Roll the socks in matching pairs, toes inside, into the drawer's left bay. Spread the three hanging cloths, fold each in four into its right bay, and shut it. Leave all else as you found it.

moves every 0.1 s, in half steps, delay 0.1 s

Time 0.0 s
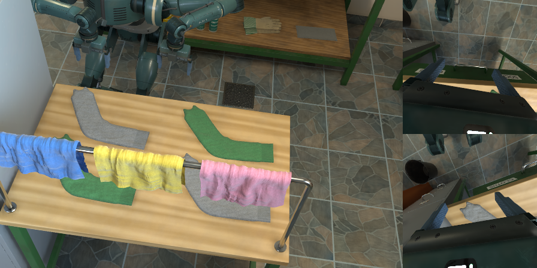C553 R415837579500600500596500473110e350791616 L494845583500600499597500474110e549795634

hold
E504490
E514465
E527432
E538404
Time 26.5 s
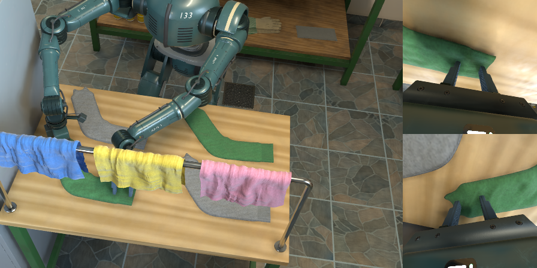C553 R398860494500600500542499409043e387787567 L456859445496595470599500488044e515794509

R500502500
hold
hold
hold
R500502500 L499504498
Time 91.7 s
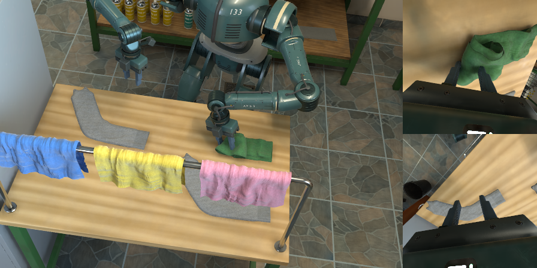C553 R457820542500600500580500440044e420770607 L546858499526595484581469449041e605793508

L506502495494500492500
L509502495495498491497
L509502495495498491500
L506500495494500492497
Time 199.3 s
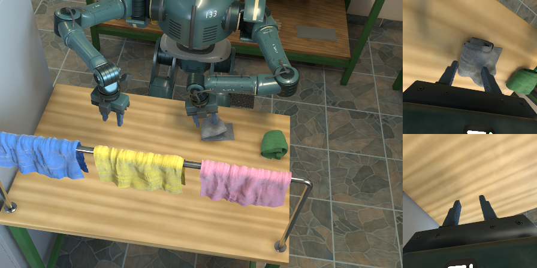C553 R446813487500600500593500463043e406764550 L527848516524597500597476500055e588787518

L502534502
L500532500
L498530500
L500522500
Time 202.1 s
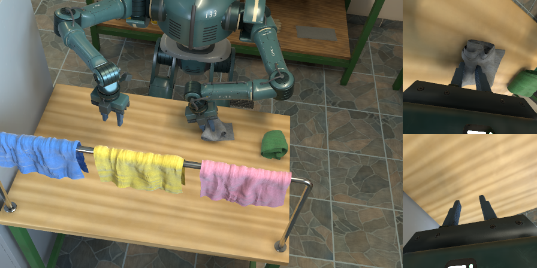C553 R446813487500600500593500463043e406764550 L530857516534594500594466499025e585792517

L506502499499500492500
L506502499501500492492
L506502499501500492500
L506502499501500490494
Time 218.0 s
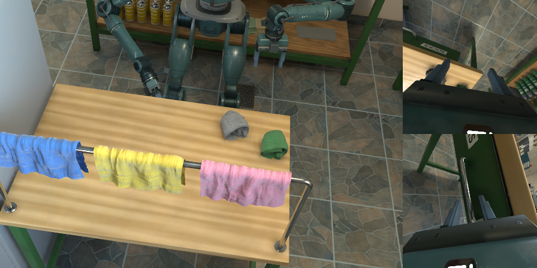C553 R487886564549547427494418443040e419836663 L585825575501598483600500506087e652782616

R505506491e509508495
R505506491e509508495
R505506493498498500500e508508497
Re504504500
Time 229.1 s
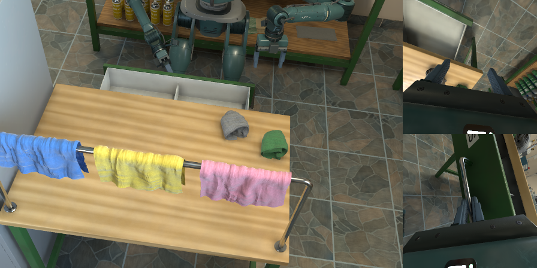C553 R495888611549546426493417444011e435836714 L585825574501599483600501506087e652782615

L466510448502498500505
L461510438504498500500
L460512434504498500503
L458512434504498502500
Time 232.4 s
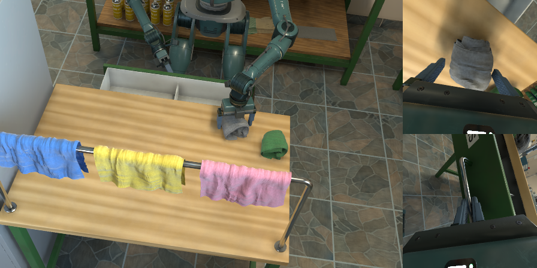C553 R495888611549546426493417444011e435836714 L554853520501600495598500518109e596792584

L500526502
L500516500
L500508500
hold
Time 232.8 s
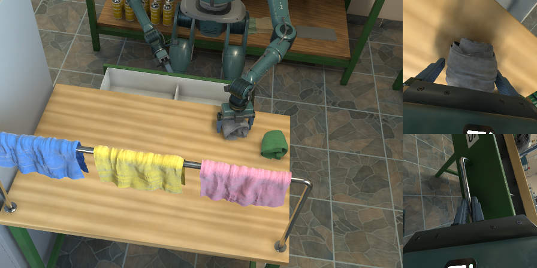C553 R495888611549546426493417444011e435836714 L554859520501600495598500518109e595796584

hold
L500498500
L500498500500500500497
hold
L498498500498500500497
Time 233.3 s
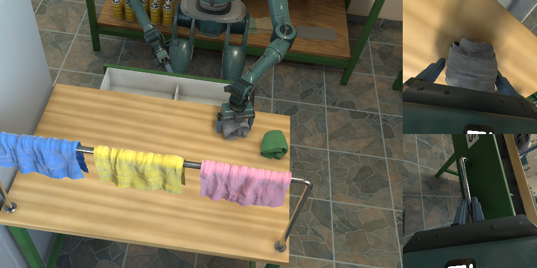C553 R495888611549546426493417444011e435836714 L554859520501600495598500518106e595796584

hold
hold
hold
L500500502500500500497
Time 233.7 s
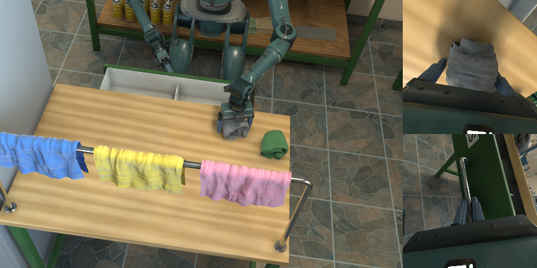C553 R495888611549546426493417444011e435836714 L554859520501600494598500518103e595796585

hold
L500500502500500500497
hold
L500498500500500500497
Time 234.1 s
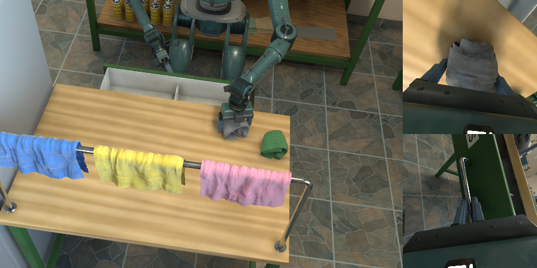C553 R495888611549546426493417444011e435836714 L554859520501600494598500518097e595796585

hold
hold
hold
L500500500500500500497
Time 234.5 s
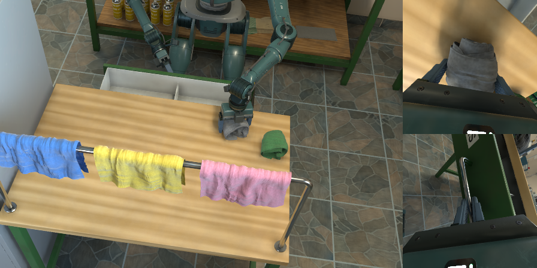C553 R495888611549546426493417444011e435836714 L554859520501600495598500518094e595796585

hold
L500500502500500500497
hold
L500498500500500500497
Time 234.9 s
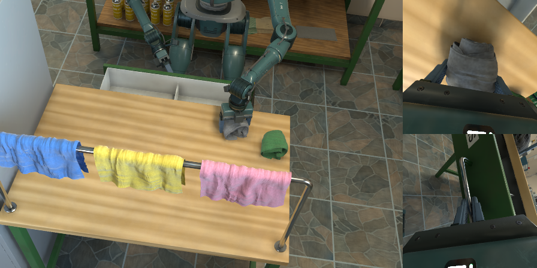C553 R495888611549546426493417444011e435836714 L554859520501600495598500518088e595796585

L500498500
L500498500500500500497
L500500502
hold
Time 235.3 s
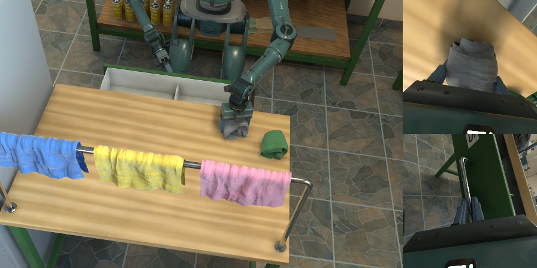C553 R495888611549546426493417444011e435836714 L554859520501600495598500518082e595796585

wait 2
L500498500500500500497
hold
L500498500500500500497
hold
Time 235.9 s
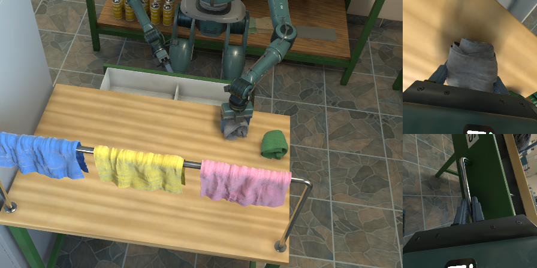C553 R495888611549546426493417444011e435836714 L554859520501600495598500518079e595796585

L500500500500500500497
hold
hold
hold
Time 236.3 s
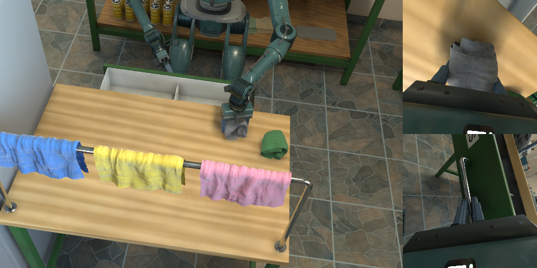C553 R495888611549546426493417444011e435836714 L554859520501600495598500518073e595796585

L500500502500500500497
hold
L500498500500500500497
hold
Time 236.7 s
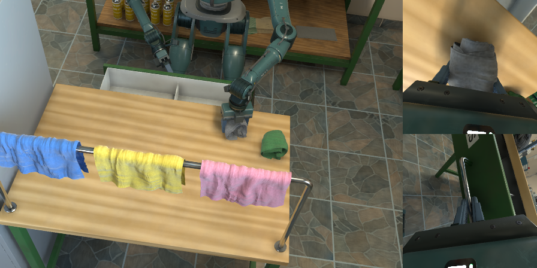C553 R495888611549546426493417444011e435836714 L554859520501600495598500518067e595796585

L498498500500500500497
hold
hold
hold
L500500502500500500497
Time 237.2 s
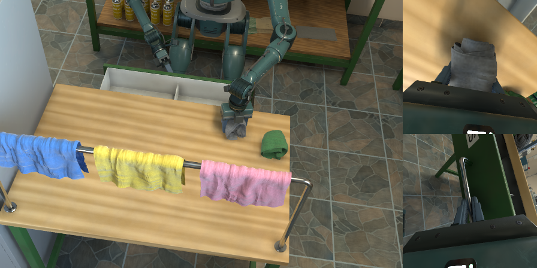C553 R495888611549546426493417444011e435836714 L554859520501600495598500518064e595796585

hold
L500500500500500500497
hold
L500500500500500500497
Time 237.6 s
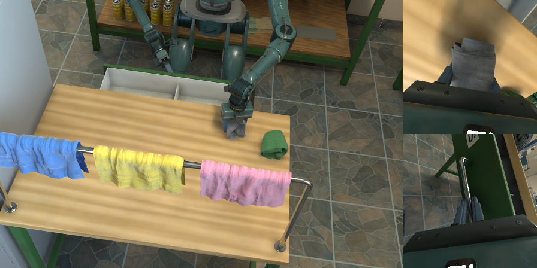C553 R495888611549546426493417444011e435836714 L554859520501600495598500518058e595796585

hold
hold
hold
L500498502500500500497
hold
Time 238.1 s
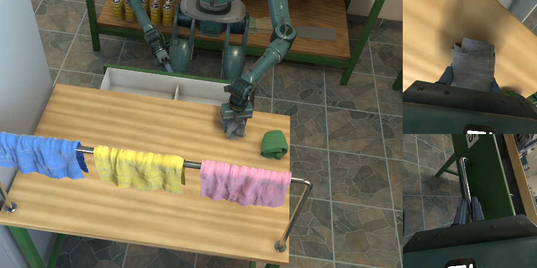C553 R495888611549546426493417444011e435836714 L554859520501600495598500518055e595796585

L500498500500500500497
L500500500
L500500500500500500497
hold
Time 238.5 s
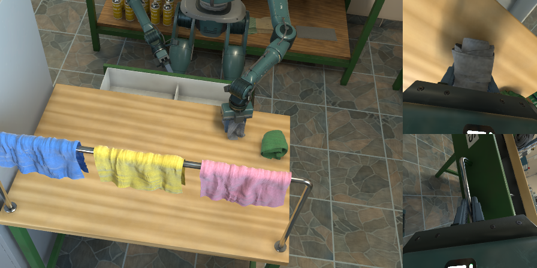C553 R495888611549546426493417444011e435836714 L554859520501600495598500518050e595796585

hold
hold
L500500502498500500497
hold
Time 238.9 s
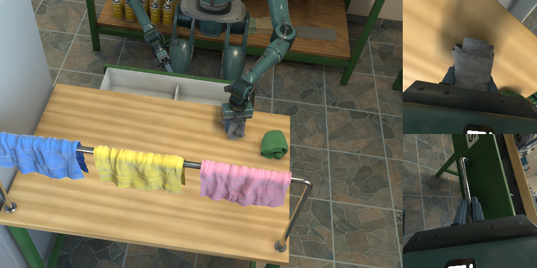C553 R495888611549546426493417444011e435836714 L554859520501600495598500518044e595796585

L500500500500500500497
hold
L498498500500500500497
hold
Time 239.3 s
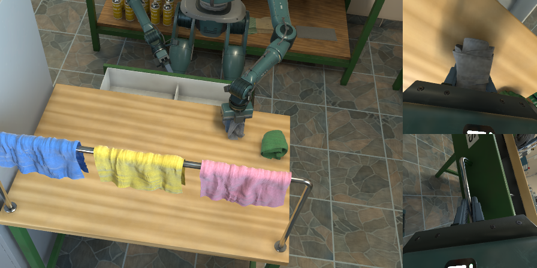C553 R495888611549546426493417444011e435836714 L554859520501600495598500518039e595796585

hold
hold
L500500502500500500497
hold
L500500500500500500497
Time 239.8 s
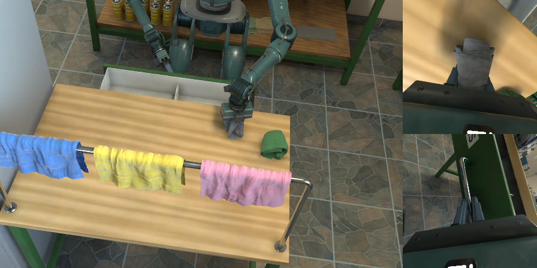C553 R495888611549546426493417444011e435836714 L554858520501600495598500518036e595796585

L500500500
L500500500500500500497
hold
L500500502500500500497
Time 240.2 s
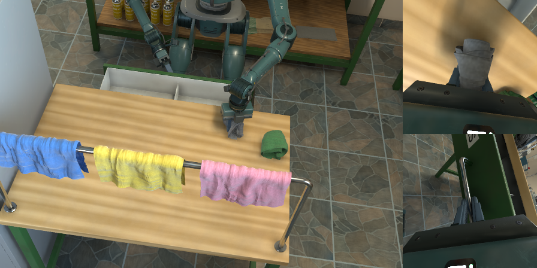C553 R495888611549546426493417444011e435836714 L554859520501600495598500518031e595796585

hold
hold
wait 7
L500494500
L500488500
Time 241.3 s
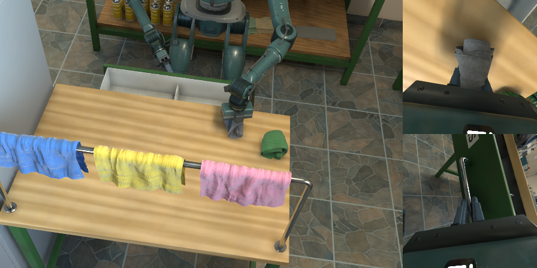C553 R495888611549546426493417444011e435836714 L554859520501600495598500518028e595796585

L498476502
L498468502
L498462502
L500462504
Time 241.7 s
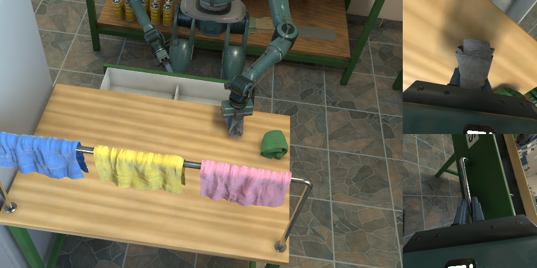C553 R495888611549546426493417444011e435836714 L554854520501600495598500518028e596794584

L500460504
L500460504e506476497
L498462502e502476498
L498464502e500480498
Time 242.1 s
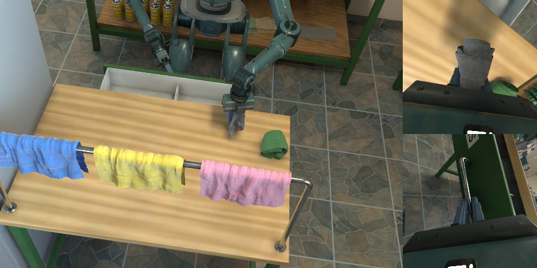C553 R495888611549546426493417444011e435836714 L554846521501600495598500518028e598790584

L498474502e500484498
L500482502e502492500
hold
L500496502
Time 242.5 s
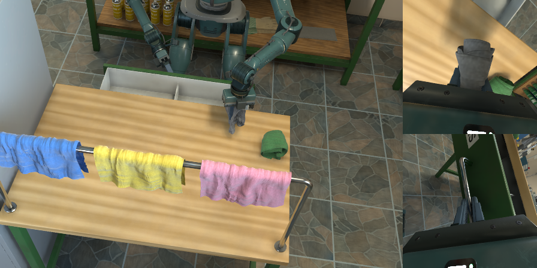C553 R495888611549546426493417444011e435836714 L554841521501600495598500518028e598787584

hold
hold
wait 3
L497498512502502498500
L493498527502504498500
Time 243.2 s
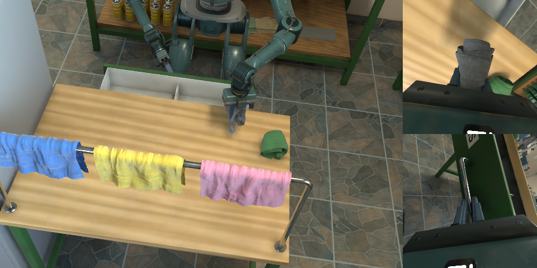C553 R495888611549546426493417444011e435836714 L554840521501600495598500518028e598787584

L489496548502506500500
L485496566502508502500
L482496575502510500500
L480496575502510500500e535498508
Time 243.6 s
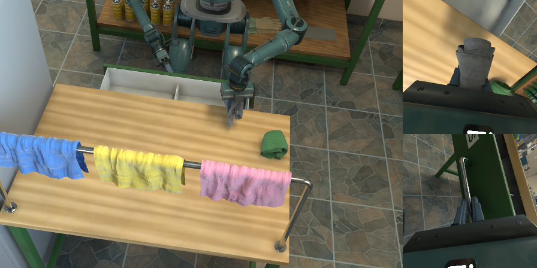C553 R495888611549546426493417444011e435836714 L551840530501600496599500514028e604788585

L480496571504510500500
L480496569504512502500
L477496565504512502500
L477500563504510500500
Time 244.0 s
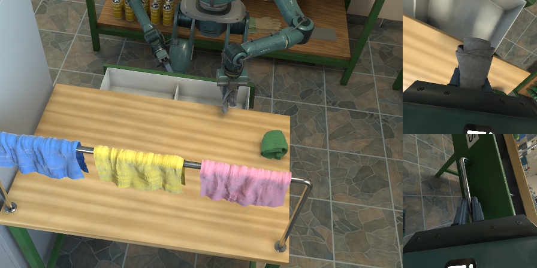C553 R495888611549546426493417444011e435837715 L547839545501600497600500506028e610788586

L477500559504510500500
L476500557502512500500
L476502553502510500500
L474506551504508500500
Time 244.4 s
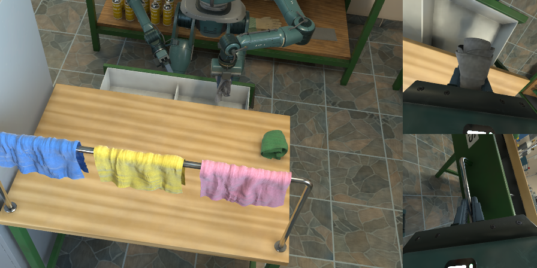C553 R495888611549546426493417444011e435837715 L542839557501600499600499498028e611789587

L470522552504508500500
L468540550504508500500e479514496
L469556542504508500500
L475562531504508502500
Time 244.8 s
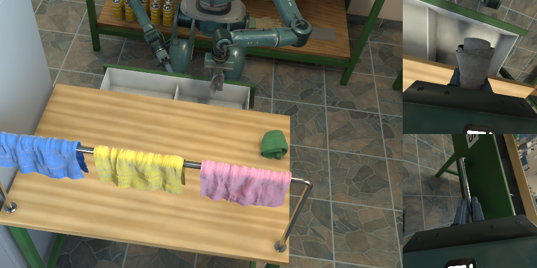C553 R495888611549546426493417444011e435836714 L536844568501600501600499492028e608791586

L482564520
L491560509502502500500
L494562503
L494566501
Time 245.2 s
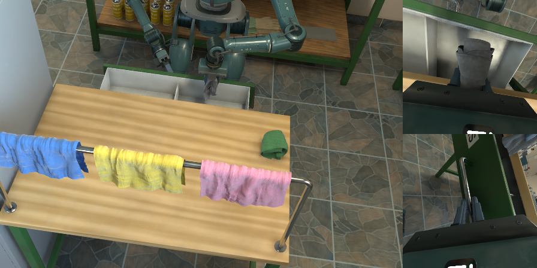C553 R495888611549546426493417444011e435836714 L532857572501600503599499489028e605798586

L496568500
L498564500
L498550500
L498532500
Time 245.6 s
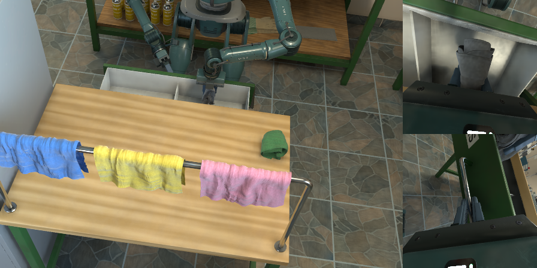C553 R495888611549546426493417444011e435836714 L531871572501600504599499489028e603805588

L498514500
hold
hold
hold
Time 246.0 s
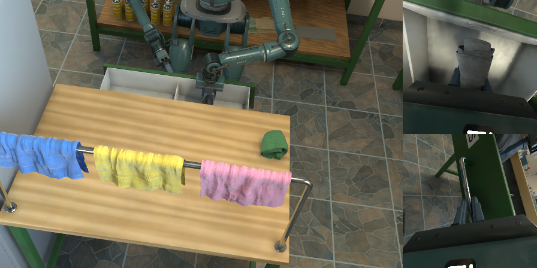C553 R495888611549546426493417444011e435836714 L531875572501600504599499489028e602808588

hold
hold
L500496500
hold
L500498500
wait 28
L500502500
L500504500
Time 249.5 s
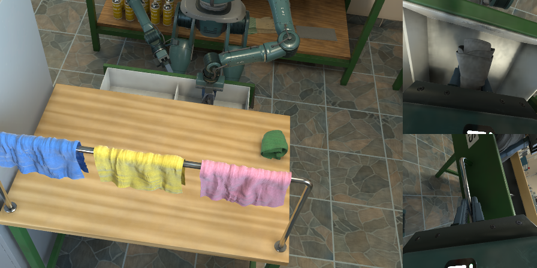C553 R495888611549546426493417444011e435836714 L531875572501600504599499489028e602807588

L500508502
L500510502
L498512502
L498512500500500502500e498500500
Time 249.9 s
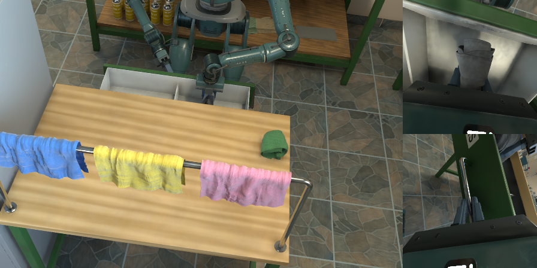C553 R495888611549546426493417444011e435836714 L531877572501600504599499489028e602808588

L498512500
L500510500
L498510502
L496510500
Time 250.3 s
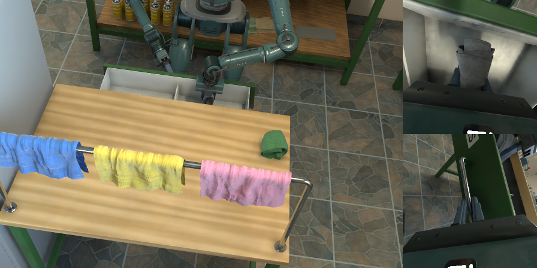C553 R495888611549546426493417444011e435836714 L531880572501600504599500489028e602809589

L496510500
L496510500
L496510500
L496512502
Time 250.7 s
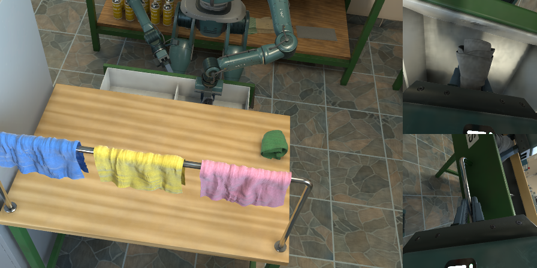C553 R495888611549546426493417444011e435836714 L530882572501600504599500489028e601810589

L496512502
L496510502
L496510500
L496510500
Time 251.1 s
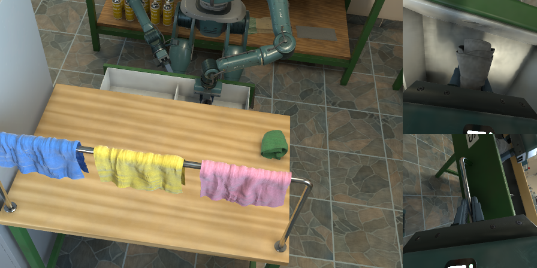C553 R495888611549546426493417444011e435836714 L529884573500600504599500489028e599811589

L494510501
L494510501
L494510501
L492508501
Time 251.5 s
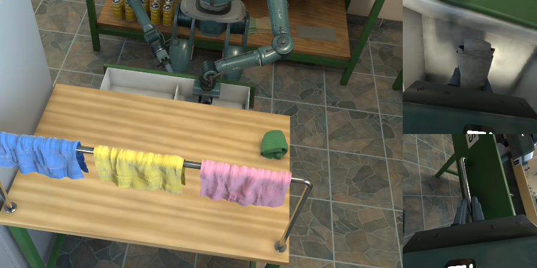C553 R495888611549546426493417444011e435836714 L528887573501600504599500489028e598812590

L490508503
L492508503
L492508501
L492506501
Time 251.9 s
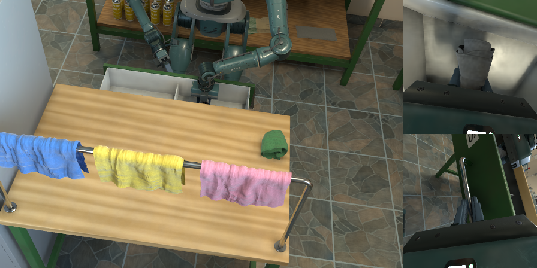C553 R495888611549546426493417444011e435836714 L527888573501600504599500489028e596814590

L490506501
L490506501
L490506501
L490506501
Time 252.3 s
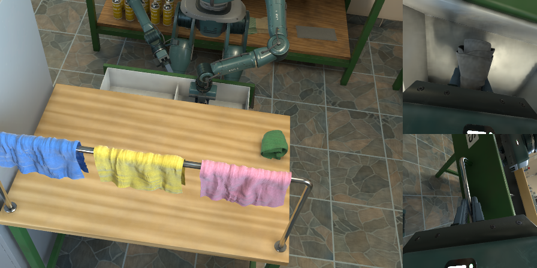C553 R495888611549546426493417444011e435836714 L525890573501600504599500489028e594815590

L490506501
L490506501
L490506501
L490506503
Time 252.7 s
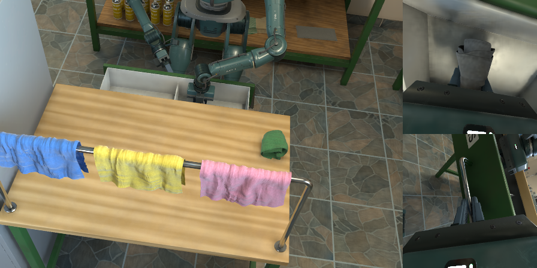C553 R495888611549546426493417444011e435836714 L523891573501600504599500489028e592815590

L490506503
L490506501
L490506501
L490506501
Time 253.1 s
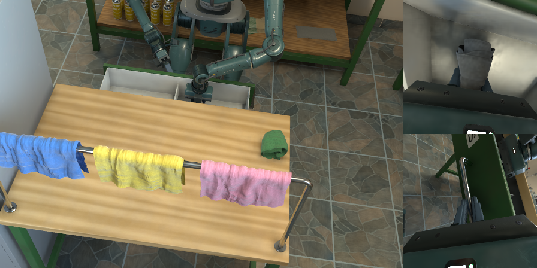C553 R495888611549546426493417444011e435836714 L521893574501600504599500489028e590816591

L490504501
L490504501
L488504501
L488506501
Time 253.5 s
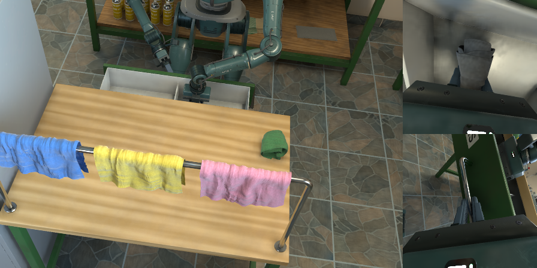C553 R495888611549546426493417444011e435836714 L519894574501600504599500489028e587817591

L490506501
L490506501
L490504503
L492504503
